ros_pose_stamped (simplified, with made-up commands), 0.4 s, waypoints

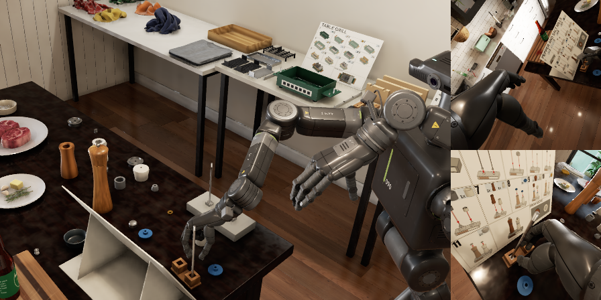R 609 4 97, 13 28 -95, 91 -42 0, 17, tips 15 31 124, 23 63 126, 6 63 125, -10 40 66, -22 39 60. L 399 279 490, 0 0 -100, -100 0 0, 96, tips 15 12 123, 21 -106 124, 4 -106 125, -13 -107 122, -28 -104 102. Base. Camera 739 1015 1056, -16 -84 -52, -99 14 7
right_pose: {position: {x: 0.6094, y: 0.0038, z: 0.0973}, orientation: {x: -0.834, y: -0.530, z: -0.130, w: 0.085}}
right_gripper: {position: 0.0175}
right_thumb: {thumb_x: 0.0154, thumb_y: 0.0307, thumb_z: 0.1242}
right_index: {index_x: 0.0234, index_y: 0.0631, index_z: 0.1256}
right_middle: {middle_x: 0.0060, middle_y: 0.0633, middle_z: 0.1253}
right_ring: {ring_x: -0.0099, ring_y: 0.0400, ring_z: 0.0661}
right_little: {little_x: -0.0216, little_y: 0.0393, little_z: 0.0596}
left_pose: {position: {x: 0.3992, y: 0.2794, z: 0.4901}, orientation: {x: 0.708, y: -0.707, z: 0.000, w: 0.000}}
left_gripper: {position: 0.0960}
left_thumb: {thumb_x: 0.0150, thumb_y: 0.0120, thumb_z: 0.1231}
left_index: {index_x: 0.0211, index_y: -0.1057, index_z: 0.1242}
left_middle: {middle_x: 0.0040, middle_y: -0.1062, middle_z: 0.1253}
left_ring: {ring_x: -0.0126, ring_y: -0.1069, ring_z: 0.1215}
left_little: {little_x: -0.0282, little_y: -0.1044, little_z: 0.1022}
base: {forward: 0.0000, left: 0.0000, turn_left: 0.000}

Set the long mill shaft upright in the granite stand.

right_pose: {position: {x: 0.6164, y: 0.0176, z: 0.0977}, orientation: {x: -0.834, y: -0.530, z: -0.131, w: 0.084}}
right_gripper: {position: 0.0172}
right_thumb: {thumb_x: 0.0152, thumb_y: 0.0305, thumb_z: 0.1242}
right_index: {index_x: 0.0233, index_y: 0.0624, index_z: 0.1256}
right_middle: {middle_x: 0.0061, middle_y: 0.0634, middle_z: 0.1252}
right_ring: {ring_x: -0.0099, ring_y: 0.0400, ring_z: 0.0662}
right_little: {little_x: -0.0212, little_y: 0.0395, little_z: 0.0596}
left_pose: {position: {x: 0.3990, y: 0.2793, z: 0.4903}, orientation: {x: 0.708, y: -0.707, z: 0.000, w: 0.000}}
base: {forward: 0.0001, left: 0.0000, turn_left: 0.000}
